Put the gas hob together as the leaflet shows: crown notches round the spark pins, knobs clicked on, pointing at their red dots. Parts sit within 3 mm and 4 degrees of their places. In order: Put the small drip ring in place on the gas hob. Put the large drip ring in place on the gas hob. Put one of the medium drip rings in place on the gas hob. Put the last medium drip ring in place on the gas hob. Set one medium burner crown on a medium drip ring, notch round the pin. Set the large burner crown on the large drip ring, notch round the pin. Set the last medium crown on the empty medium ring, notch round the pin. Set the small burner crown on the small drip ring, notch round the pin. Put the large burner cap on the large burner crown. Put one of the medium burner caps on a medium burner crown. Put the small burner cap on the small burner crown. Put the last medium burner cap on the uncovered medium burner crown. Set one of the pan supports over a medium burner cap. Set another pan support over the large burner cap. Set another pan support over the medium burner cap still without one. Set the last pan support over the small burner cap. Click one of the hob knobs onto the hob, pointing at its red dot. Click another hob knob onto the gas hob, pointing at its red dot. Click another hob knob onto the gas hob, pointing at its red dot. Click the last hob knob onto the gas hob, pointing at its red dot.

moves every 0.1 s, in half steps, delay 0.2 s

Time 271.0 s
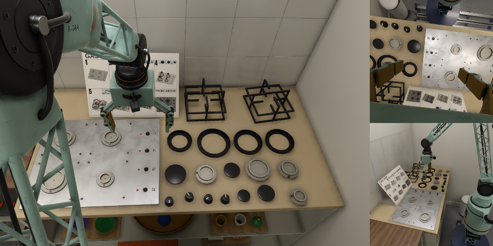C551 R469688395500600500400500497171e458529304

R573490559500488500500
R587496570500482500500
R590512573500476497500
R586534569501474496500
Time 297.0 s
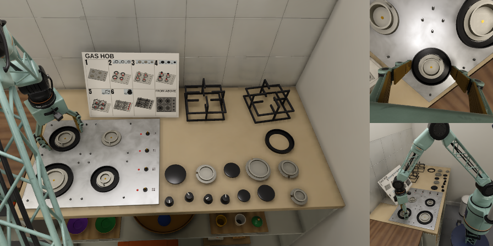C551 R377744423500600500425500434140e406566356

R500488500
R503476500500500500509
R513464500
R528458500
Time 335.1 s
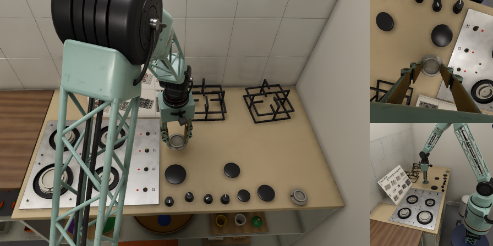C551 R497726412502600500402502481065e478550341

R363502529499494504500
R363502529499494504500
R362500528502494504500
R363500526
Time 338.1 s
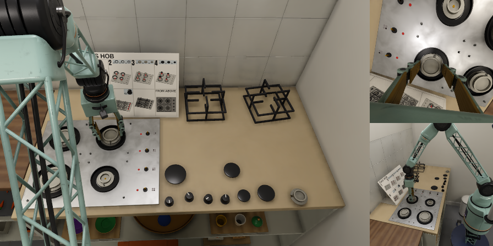C551 R427737425500600500403500474078e437558355

R514470493
R530470489
R563474477500502500500
R595482467500506500500
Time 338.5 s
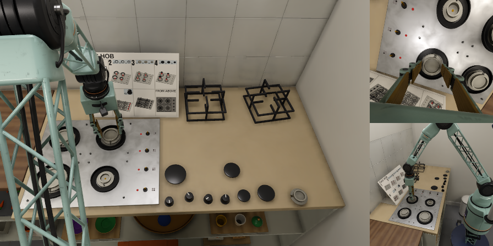C551 R429732425500600500403500474068e438556352

R618490458500510500500
R627494457498516499500
R632496454498522499500
R632498454497526497500
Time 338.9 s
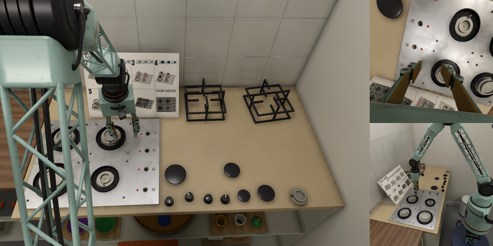C551 R450729418499600501402499479068e449551346

R629500454498530496500
R629500454498532496500
R632500454498532496500
R632500454498532496500
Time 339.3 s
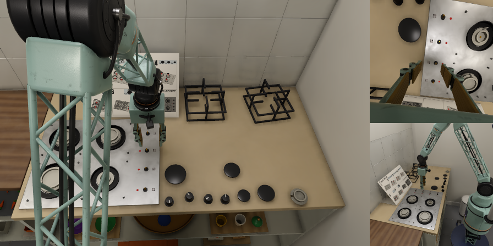C551 R477728408498600501400498499068e465548341

R632502454497532495500
R632502454497532495500
R632502454497530495500
R634500453497532495500
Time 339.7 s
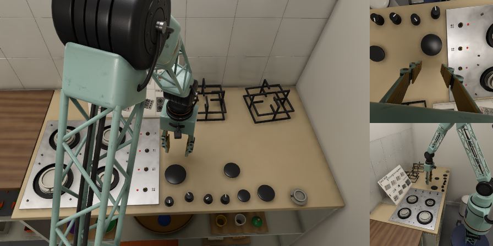C551 R505728399498600501402498522068e481547336

R632500454498532496500
R632502454498532496500
R632502454497530495500
R632502454497532495500
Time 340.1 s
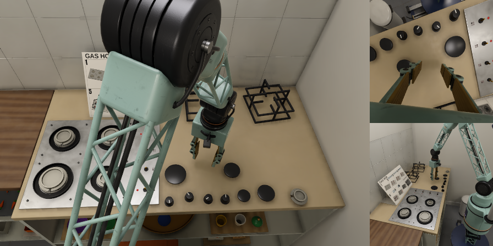C551 R532728390498600501410497544068e497548330

R634500455497532495500
R632500454497532495500
R634502455499532494500
R632502454499530494500
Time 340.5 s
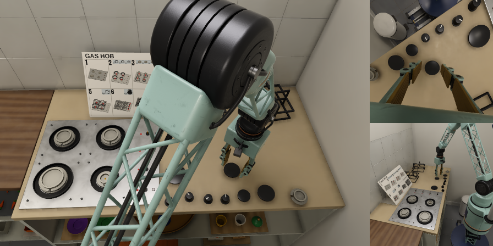C551 R560728380498600501422498563068e512551325

R632502454498530496500
R631502456497528495500
R634504455497522495500
R631508456498516496500
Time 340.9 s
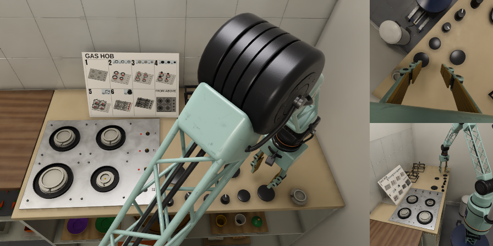C551 R587728371498600501438498579068e527556319

R621514461499512494500
R603518464
R569520477
R542522488
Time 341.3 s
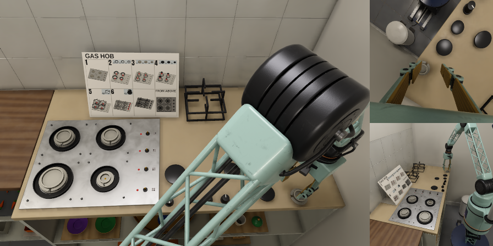C551 R613730362498600501447498585068e542563314

R517514496498502496500
hold
hold
hold
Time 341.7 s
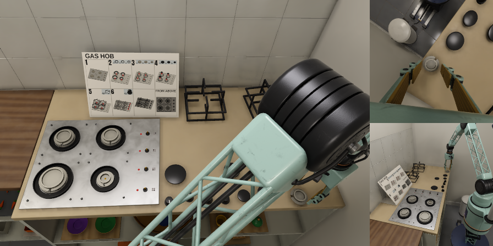C551 R621733359499600500448499585068e549568313

R502514501
R500528500
R500538500
R500534500500500500474
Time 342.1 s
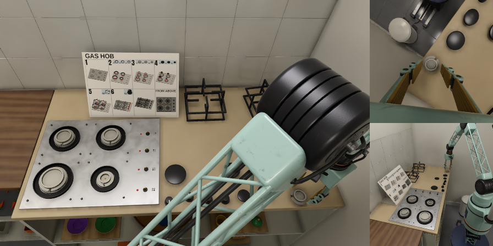C551 R621735359500600500448500585068e549568313

R500522500
R500510500
hold
hold
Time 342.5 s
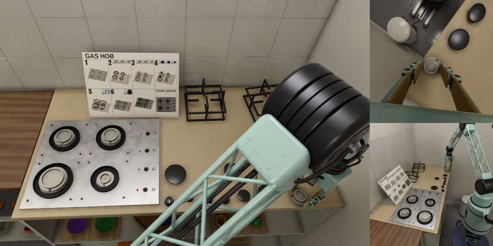C551 R621741359499600500448500585056e552572315

hold
hold
R500488500
R494472501
R473450501500498500500
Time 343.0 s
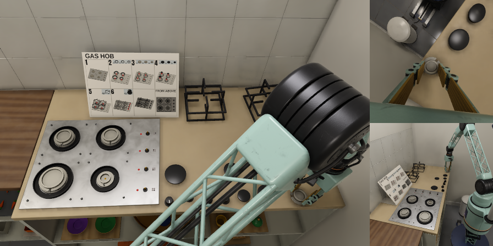C551 R621741359500600500448500585047e552572315

R446442505500496500500
R410446508498490499500
R382462511499484502500
R366480513499476502500
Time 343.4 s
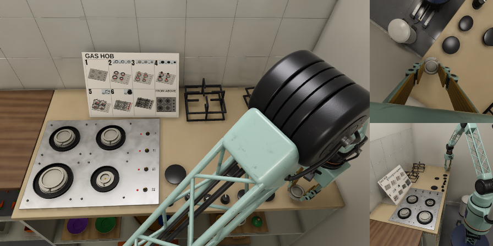C551 R614730360501600501446500584047e545565313

R365488512499470504500
R362496512498464506500
R362498512498460506500
R362500512498458506500
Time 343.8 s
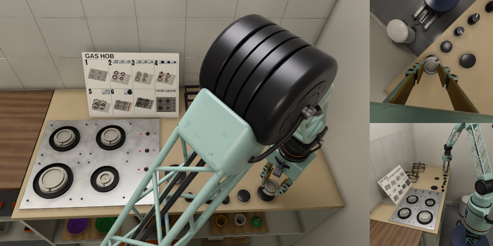C551 R586726362503600501431501573047e527553313

R365500512499458504500
R365502512501458506500
R362500512501458506500
R362500512499458507500
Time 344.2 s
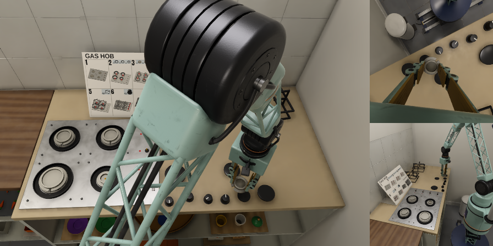C551 R557726365503600500413502549047e511546315

R362500512498458506500
R365502512498458506500
R363500514501458506500
R363500514501458506500
